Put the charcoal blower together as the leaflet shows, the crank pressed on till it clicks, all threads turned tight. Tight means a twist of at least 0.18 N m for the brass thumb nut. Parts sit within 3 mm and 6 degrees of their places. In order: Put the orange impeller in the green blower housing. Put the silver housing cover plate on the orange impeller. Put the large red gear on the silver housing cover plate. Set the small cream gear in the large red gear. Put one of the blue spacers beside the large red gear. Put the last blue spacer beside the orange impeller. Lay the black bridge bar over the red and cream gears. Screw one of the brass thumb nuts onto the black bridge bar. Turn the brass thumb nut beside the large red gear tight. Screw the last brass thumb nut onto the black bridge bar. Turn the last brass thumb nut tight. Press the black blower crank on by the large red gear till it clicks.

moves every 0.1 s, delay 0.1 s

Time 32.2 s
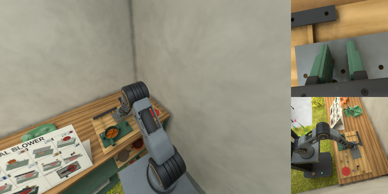C543 R442674391453572551578506563025e490567325

R500503500
R500503500
R500503500
hold
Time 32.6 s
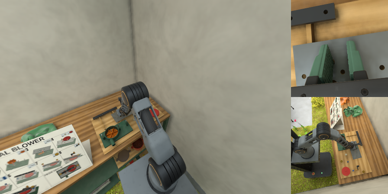C543 R442675391453572551578506563025e490568326

R500501500499500500500
R500500500
hold
hold
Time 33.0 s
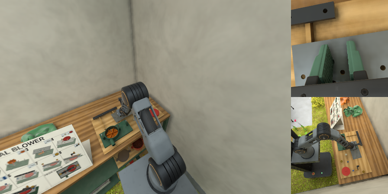C543 R442676391453573550578507563025e490569326

hold
R500500500500500500475
hold
hold
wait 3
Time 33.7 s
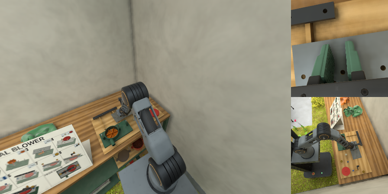C543 R442676391453573550578507563021e490569326

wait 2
R500492500
R500482500
R501471498499500500500
R502467495497500499500
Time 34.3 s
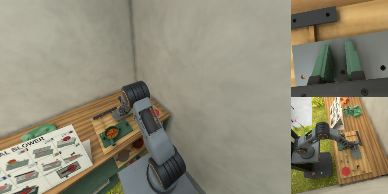C543 R442671391453573550578507563021e491566324

R504467490496501498500
R505469485496502496500
R508473479498502495500
R509477477499502494500
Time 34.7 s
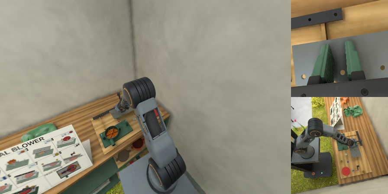C543 R444658386456577547579508561021e495557316

R508484478500502495500
R505490482500502496500
R504494487500501497500
R503497492
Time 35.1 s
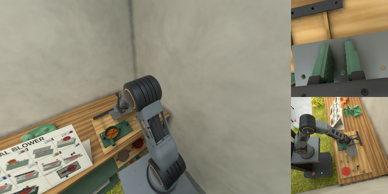C543 R447652377463580548581503558021e499550307

R502499496500500499500
R500500499
hold
hold
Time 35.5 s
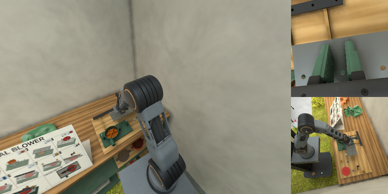C543 R447651376464580548581502558021e499549305

hold
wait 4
R502493497502501497500
R503487494504503495500
R505485486506503496500
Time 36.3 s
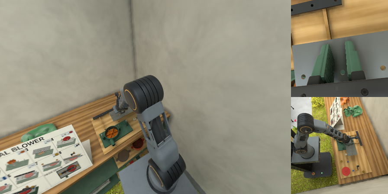C543 R448649375466580550582499558021e500549304

R507488480506502497500
R508492475506500499500
R508497473505499501500
R508500473504498503500
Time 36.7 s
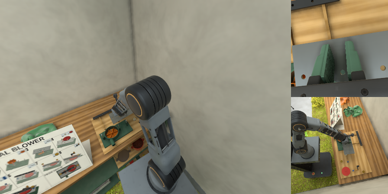C543 R450645367470577557583491556021e503544296

R508502473502498504500
R506504475500498505500
R505506480498498505500
R504506485498498504500
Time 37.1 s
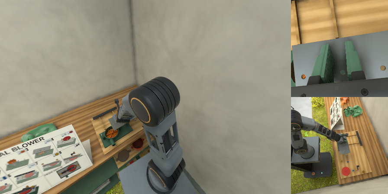C543 R453646356464573558582495558021e507542290

R503504489498498503500
R501502494
hold
hold
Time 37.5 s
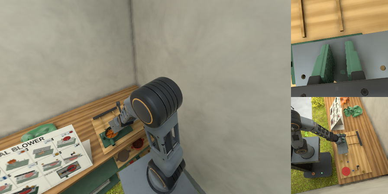C543 R454648352460573555581500559021e508541289

hold
R491502496
R481505491
R473506488499500499500
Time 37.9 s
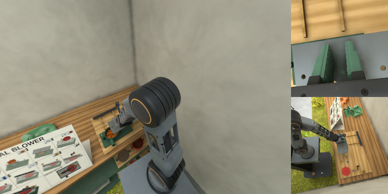C543 R451648351460573555581499559021e507542289

R471506487
R471506487
R472507488
R477508490
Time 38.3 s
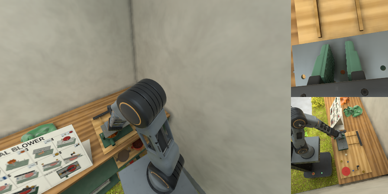C543 R440651346460574555581499559021e499544290

R484510493
R493507496
hold
hold
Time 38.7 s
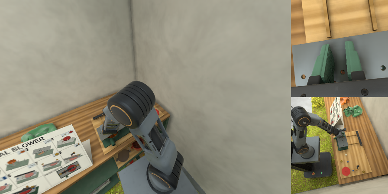C543 R434655343460574555581500559021e493547291

R500499500
hold
hold
R501500500
R501502500
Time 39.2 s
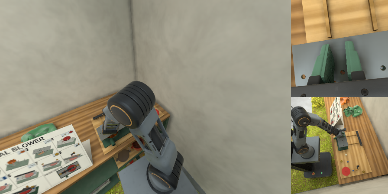C543 R434655343460574554581500559021e493547291

R501504500499500499500
R500505499
R500504500500500500500
R501504500
